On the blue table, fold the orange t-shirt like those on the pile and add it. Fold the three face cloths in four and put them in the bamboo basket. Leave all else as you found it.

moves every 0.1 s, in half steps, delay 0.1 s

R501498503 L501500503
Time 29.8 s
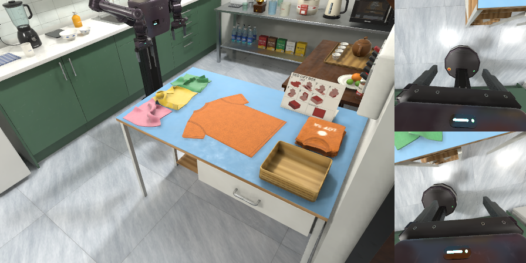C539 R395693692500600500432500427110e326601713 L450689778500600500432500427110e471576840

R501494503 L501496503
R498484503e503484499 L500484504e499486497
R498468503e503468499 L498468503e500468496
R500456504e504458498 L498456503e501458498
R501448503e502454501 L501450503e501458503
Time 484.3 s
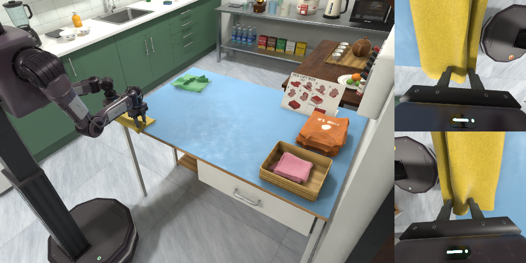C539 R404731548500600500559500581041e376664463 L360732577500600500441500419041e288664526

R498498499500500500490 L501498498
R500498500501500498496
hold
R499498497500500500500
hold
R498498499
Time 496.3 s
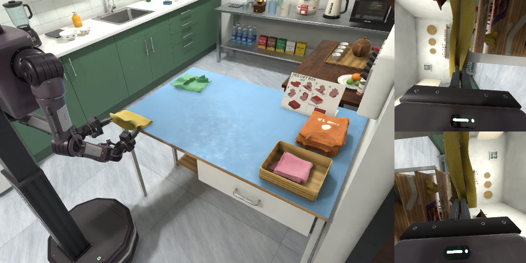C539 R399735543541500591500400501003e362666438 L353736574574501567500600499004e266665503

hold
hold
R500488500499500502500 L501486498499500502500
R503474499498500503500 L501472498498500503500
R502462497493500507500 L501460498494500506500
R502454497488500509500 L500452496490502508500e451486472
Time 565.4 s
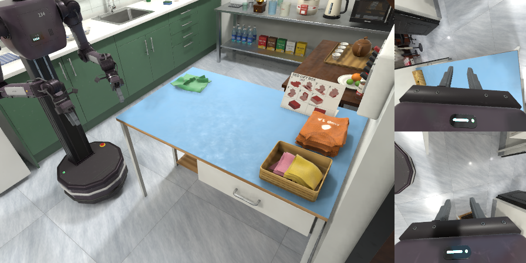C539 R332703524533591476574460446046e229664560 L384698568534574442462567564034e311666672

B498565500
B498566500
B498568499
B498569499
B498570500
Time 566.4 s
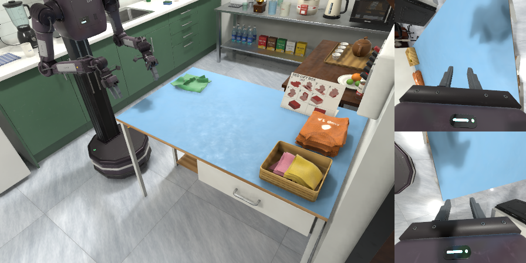C539 R374703586533591476574460446046e271664622 L427698631534574442462567564034e353666734

B498566500
B498564500
B498562500
B498560500
B498558500
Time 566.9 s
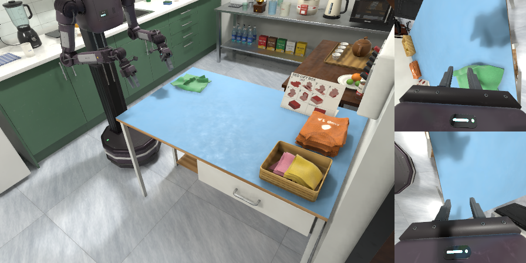C539 R392703613533591476574460446046e287664646 L444698657534574442462567564034e369666757

B498555500
B499552500
B499549500
B498546500
B498542500
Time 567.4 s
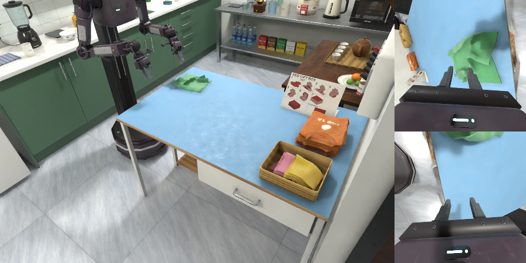C539 R409703638533591476574460446046e303664671 L461698682534574442462567564034e386666782

B499538500
B499534500
B499530499
B499526499
B500522500
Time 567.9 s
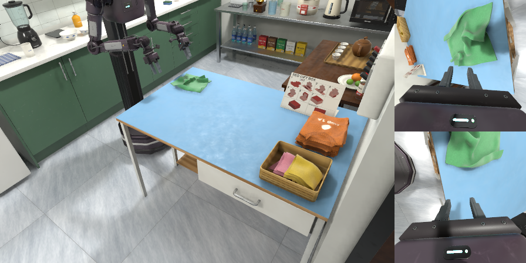C539 R421703655533591476574460446046e315664688 L473698699533574442462567564034e397666799

B500517501
B500512500
B499508500
hold
hold
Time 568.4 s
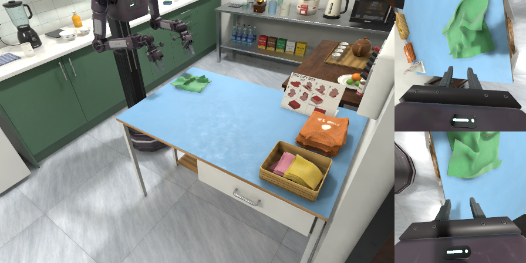C539 R426703662533592476574460446046e320664695 L478698707533574442462567564034e402666807

hold
hold
hold
hold
hold
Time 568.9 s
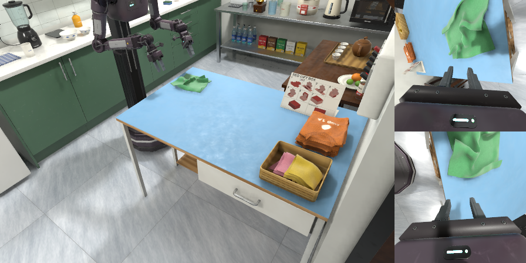C539 R425703662533591476574460446046e320664695 L477698706534574442462567564034e402666806

hold
hold
R500500504499498494500 L488502504498498499500
R500502512497496489503 L479506508494496499505
R500502519495496485500 L468508513491494499500
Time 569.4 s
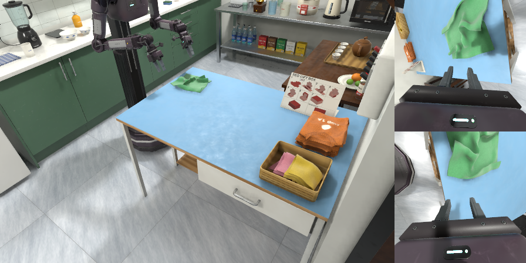C539 R426704663537590476573456447046e317663695 L475699707535573441462568562034e400665809

R501504522494494480504 L462512516489494498508
R501508522493494477500 L460518515488492497500
R501512524494492475500 L457520513487490499512
R501514524492492474500 L458520514487490499500
R500514523492492474503 L460522515488490497503
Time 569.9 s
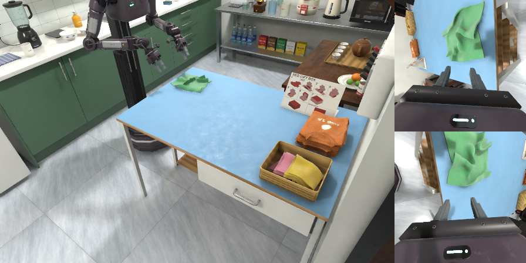C539 R426706668554580474566440454050e307658689 L466703710540567437458574552046e393662818

R498516522492492474500 L463522515488490497500e456484515
R498518522492492474500 L465524511487490499504
R498518522491492476500 L468524511487492499500
R496518521491494476503 L470524510488492497503
R496518521491494476500 L472526506487492494500
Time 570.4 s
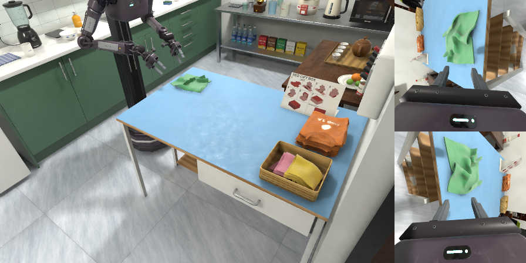C539 R426711675575561473551422464056e299654688 L455711714547557433456581538056e380657823

R495520520490496478500 L475526506486492492500
R492524521488500478500 L478528505487492487500
R490526520483504478505 L476528504487492480505
R490530520482506480500 L478528505486494477500
R490532520482508480503 L480532506486494477503
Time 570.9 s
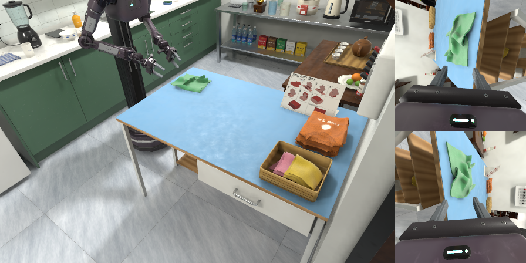C539 R424719680585540466533409475061e299655695 L449719715559540430466591524061e375655822

R492534516482506480500 L485534502486494477500
R496536514481506481500 L489536498487494475500
R505540508483508482500 L493538493489492477500
R510544506485510482500 L497542489488490478500
R513540501487508483500 L503540488487492483500
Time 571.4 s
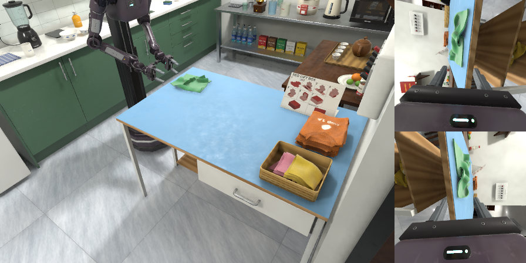C539 R424729683587518455514402489064e311662707 L446729714571517431486598510064e377660810

R514534500488506485500 L506534487490494486500
R513526498492506490500 L506526490495496490500
R509518501494504494500 L505518491497496493500
R503510502 L502510497498498496500
R499502502
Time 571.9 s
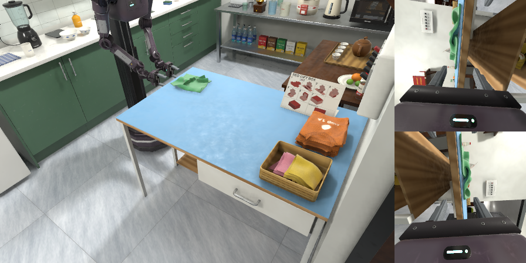C539 R427736682587506450505400496064e325665713 L448736711574507433494600504064e381663799

hold
hold
R507500497 L504500498
R514502492 L511500490502502501500
R523502486502502501500 L518502485501504503500
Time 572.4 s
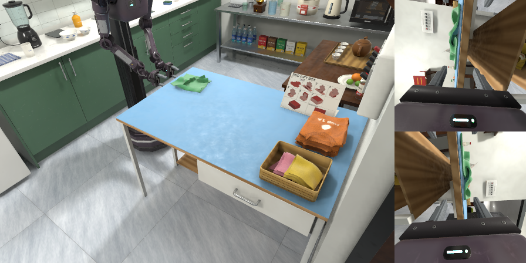C539 R429736681586507450505400496064e327665712 L449736710574507433494600504064e382663798

R527504484501502503497 L523502481501504503497
R529502483501502503500 L527502479501504503500
R529502483 L526502476501506503496
R529502483502500501500 L526502476
R528502485 L529502476502502501500
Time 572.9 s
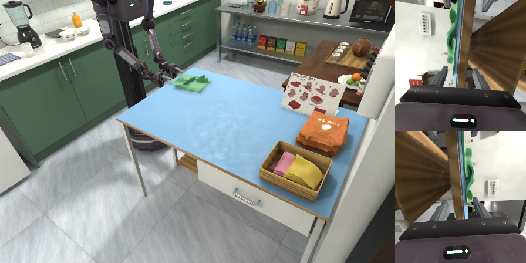C539 R437737676586509449507400495061e334666710 L456737704571509430492600505060e389665795

R528502485501502503500 L530502474
R527502486501502503497 L528502473502500501500
R522502488502500501500 L522502480
R515504491 L515502488502500501497
R508506495 L509506494500500500497
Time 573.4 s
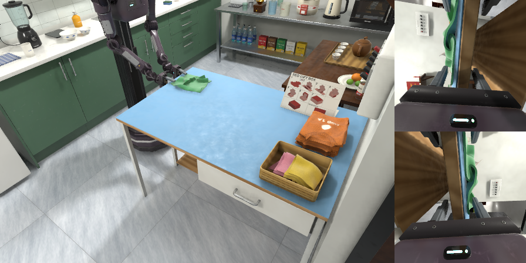C539 R443738673585510449508401494058e339666709 L463738698570511430491599506060e394666789

R506508499 L505508496
R503508499 L501508498
R500508500 L500506500
L499506502
R499502502 L499504502
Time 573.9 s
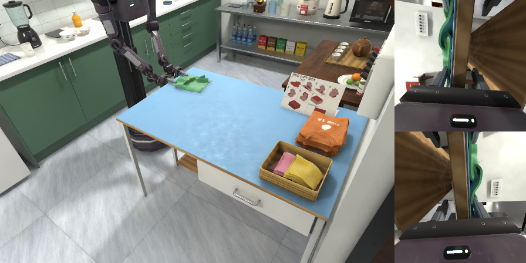C539 R445740672585510449508401494058e344666709 L464740697570510430492599506057e397666786

R497504501
L499502502
hold
hold
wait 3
R494502501501500503500 L498502503501500503500
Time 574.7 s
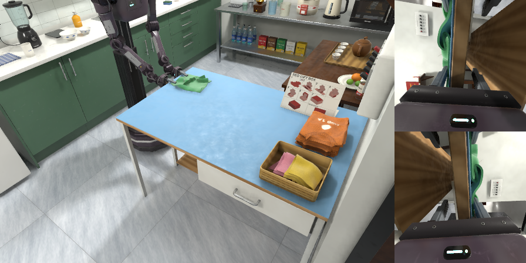C539 R445741672585510449508400494058e345666709 L464741697570510430492599506058e397666785

R490504501501498503500 L497504508
R486504500 L494504513502502501500
R480502502502496501500 L492502516
R477502502502496501500 L489504521501502503500
R473504502500496500500 L486504527
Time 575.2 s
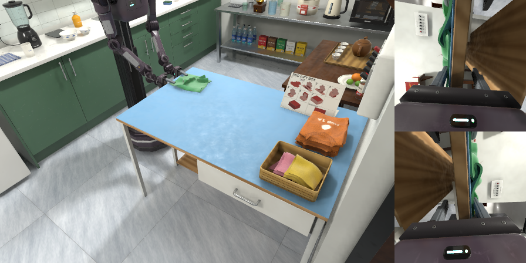C539 R442741672586511451509401494059e342666708 L464741699570511429491599506058e396666787

R471504501500494500500 L487502529500502500500
R469502500502494501500 L487502529500504500500
R470502503502494501500 L488504528
R470502503500494500500 L487504529502502501500
R470504503499494502500 L487502529
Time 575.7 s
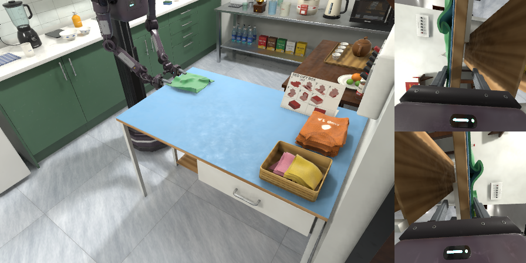C539 R435741672589510455508401494059e333666706 L461741706568510427491599506058e394666794

R472502504502494501500 L487504529502502501500
R473502502502496501500 L489504526499502502500
R475504503500496500500 L487502525499502502500
R479502503 L487502520
R485502505 L489504514
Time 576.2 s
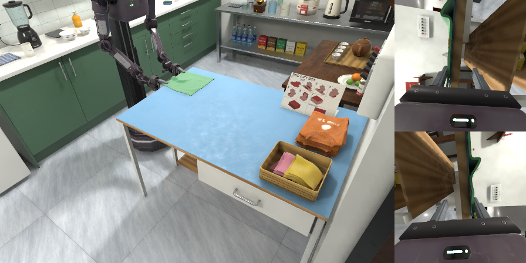C539 R429741673591510460508401494058e326666703 L458741712567511426491599506058e392665802

R491502504501500503500 L492504509
R493504503 L494504506
R493504503
L495502504
hold
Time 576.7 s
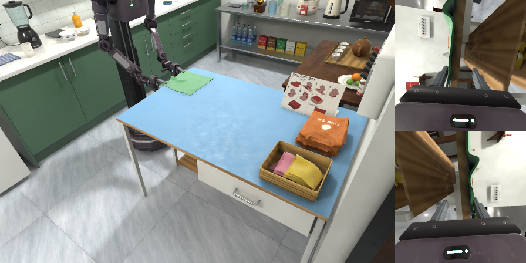C539 R428741673591510460509401494059e325665703 L457741713567510426491599506058e391665802

hold
R493500503 L495502504
R492496505500500500489 L494498506503502499490
R492490505 L495492509501502498500
R495484504499500497474 L496486510498500496475
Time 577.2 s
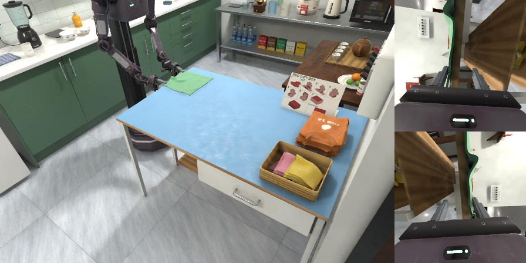C539 R427740674591510460509401494058e323665703 L456740714566511426492599507057e391665804

R496480502498500496500 L499480509
R499478502498500496462 L503478507498500496460
R499480502 L502480504498500496470
R500484500498500499475 L500482500498500499468
R500486500 L500484500
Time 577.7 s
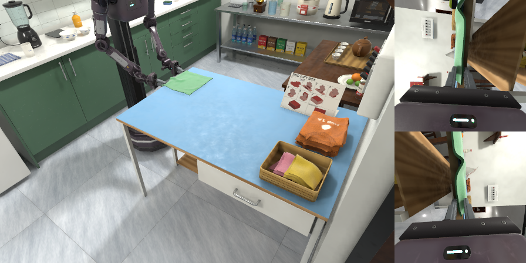C539 R427735674591507459506400496005e320664703 L457735715566507426494600505005e389664807

R500490500 L500490500e491496504
hold
R500500500 L500500500
hold
R497500501
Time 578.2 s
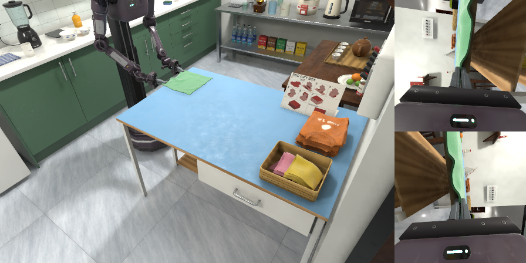C539 R427734674591507459506400496003e319664702 L457734715566507426494600505003e388664808

hold
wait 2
R499488497502500504500 L503488502502500504500
R503472492504500505500 L508472503506500506500
R504456490506498509500 L511458502506500509500
R503448488510498511500 L512448503507500511500
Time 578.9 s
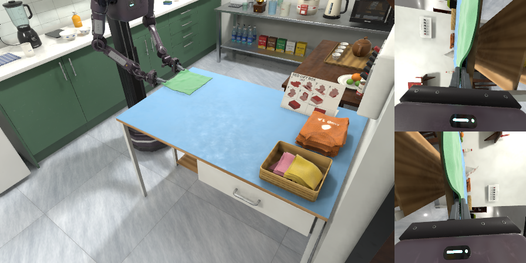C539 R427730672591511460509401493003e316663700 L458730715566512426491599508003e387663811

R504440490510500514500 L513438501510500514500
R504434493510500514500 L510434499512500515500
R506430494511500516500 L507432500511498516500
R507430497511500516500 L506430499511498516500
R506430499511500516500 L506432499511500516500e483488516
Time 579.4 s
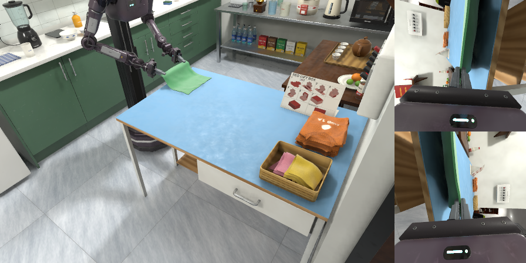C539 R429711670588530463525405482003e301655689 L461711715563530429475595518003e382657823

R503432499511500516500 L504432498511500516500
R503432499511500516500 L503432499511500516500
R502432501512500515500 L502432501511500516500
R501430503512500515500 L499432502511500516500
R498432503511500516500 L498430503511500516500
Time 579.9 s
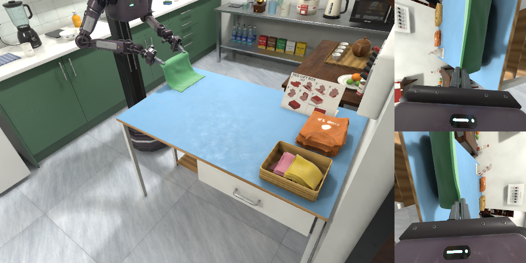C539 R430692670582546467538412472003e297651683 L462692714557547433461588528003e380656825

R498432503511500516500 L498430503511500516500
R498432503511500516500 L498432503512500515500e502510478
R498432503511500516500 L497432505512500515500
R497432505512500515500e519512500 L497434505511500516500
R496440507510500514500e523524524 L497442505510500514500
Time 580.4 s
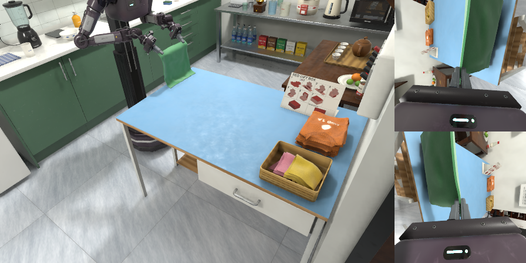C539 R429674670574561473551422463003e299651680 L462674715549562439449577537003e381659819

R496450507507500511500e533538553 L496452507508500510500
R496466507506500509500e539542571 L496466507506500509500
R496478507e539534571 L497478505503500507500
R497488505502500504500e527520545 L498486503
Re513508517 L497494501502500501500
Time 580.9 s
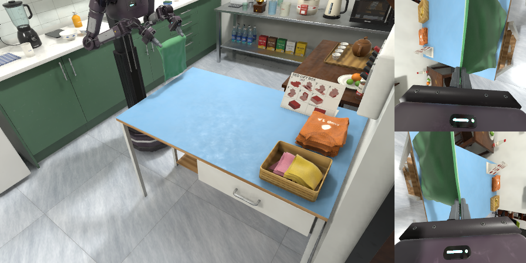C539 R428665671570568476556428459003e307659694 L461665716545568442444572541003e388662816

L497500501
hold
hold
hold
hold
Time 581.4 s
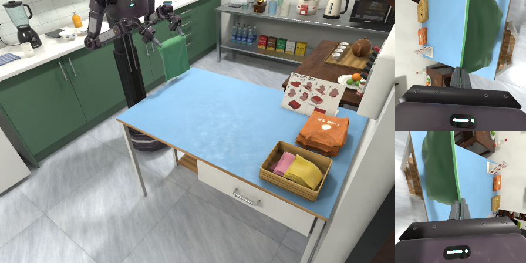C539 R428665671569568476556428459003e308659694 L461665716545568442444572541003e390662816

hold
R500500504
hold
hold
hold
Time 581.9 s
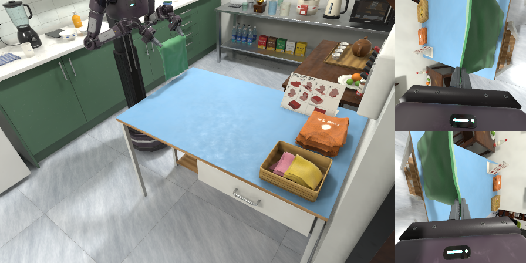C539 R428665671569568476556428459003e307659693 L461665716545568442444572541003e390662816

hold
hold
hold
hold
hold
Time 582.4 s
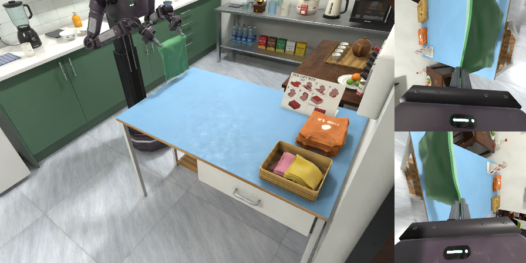C539 R428665671569568476556428459003e307659693 L461665716545568442444572541003e390662816

hold
hold
hold
hold
hold
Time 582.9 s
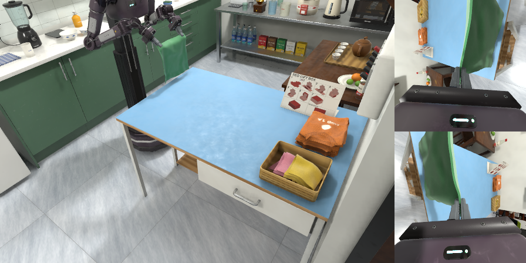C539 R428665671569568476556428459003e307659693 L461665716545568442444572541003e390662816

hold
hold
hold
hold
hold
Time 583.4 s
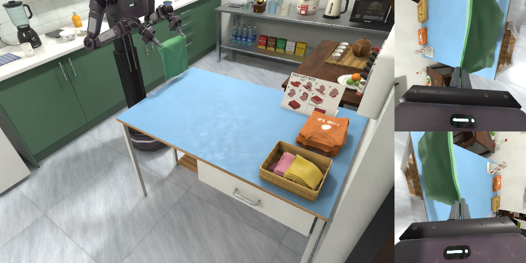C539 R428665671569568476556428459003e307659693 L461665716545568442444572541003e390662816

hold
hold
hold
hold
Le513500510
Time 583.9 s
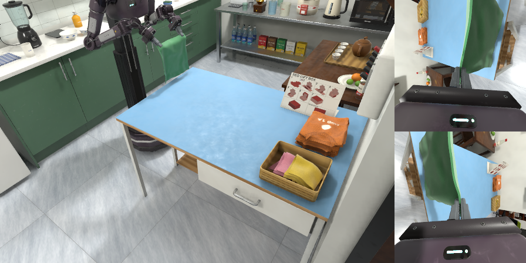C539 R428665671569568476556428459003e307659693 L461665716545568442444572541003e390662816

Le523500516
hold
hold
hold
hold
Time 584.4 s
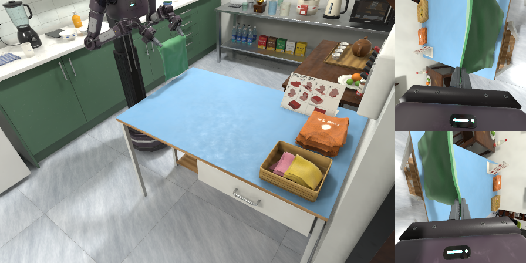C539 R429665671569568476556428459003e307659693 L461665716544568442444572541003e393662819

B497507500
B492520500
B487534500
B483543501
B482544501
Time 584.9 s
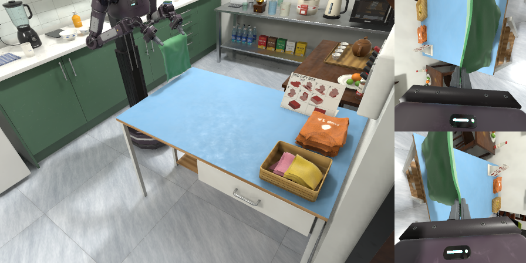C539 R432665684570568476556428459003e311659705 L464665729545568442444572541003e394661832

B485538501
B490525500
B496510500
hold
hold
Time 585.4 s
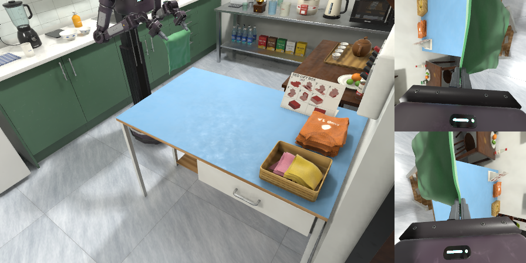C539 R435665698570568476556428459003e314659720 L468665742545568442444572541003e401662845

hold
hold
hold
hold
hold
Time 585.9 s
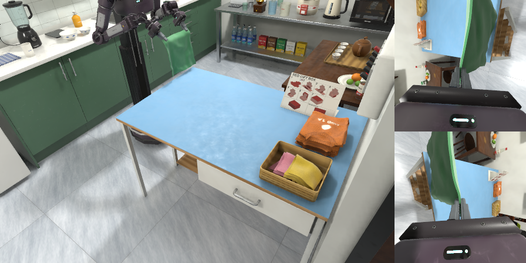C539 R435665697570568476556428459003e314659718 L467665742545568442444572541003e399662844

hold
hold
hold
hold
hold
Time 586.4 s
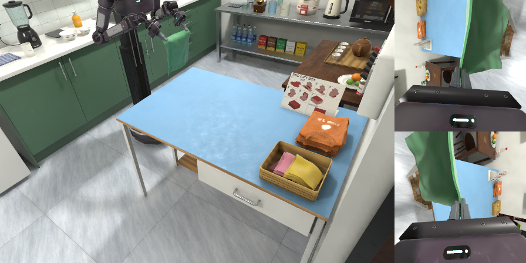C539 R435665697570568476556428459003e314659719 L467665741545568442444572541003e399662844

hold
hold
hold
hold
hold
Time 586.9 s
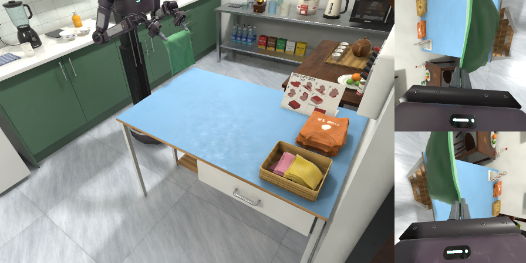C539 R435665697570568476556428459003e314659719 L467665741545568442444572541003e399662844

hold
hold
hold
hold
hold
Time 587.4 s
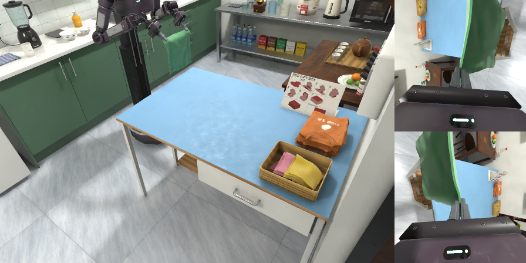C539 R435665697570568476556428459003e314659719 L467665741545568442444572541003e399662844

hold
hold
hold
hold
hold
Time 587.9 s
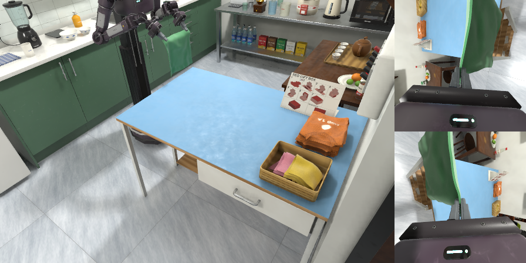C539 R435665697570568476556428459003e314659719 L467665741545568442444572541003e399662844

hold
hold
hold
hold
hold
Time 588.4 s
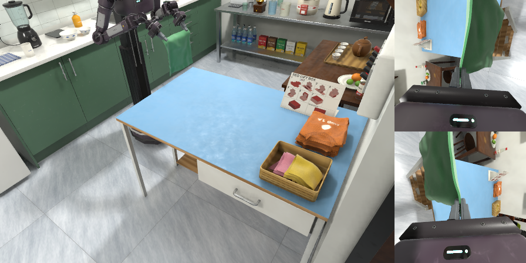C539 R435665697570568476556428459003e314659719 L467665741545568442444572541003e399662844

hold
hold
hold
hold
hold
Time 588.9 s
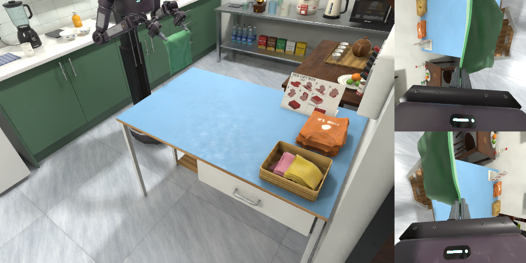C539 R435665697570568476556428459003e314659719 L467665741545568442444572541003e399662844

hold
hold
hold
hold
hold
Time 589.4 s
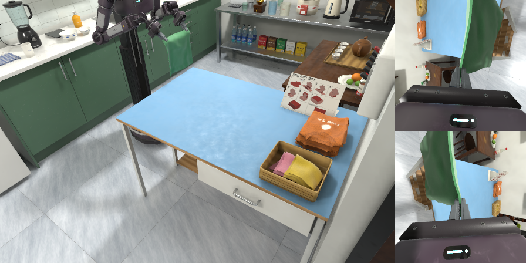C539 R435665697570568476556428459003e314659719 L467665741545568442444572541003e399662844

hold
hold
hold
hold
hold
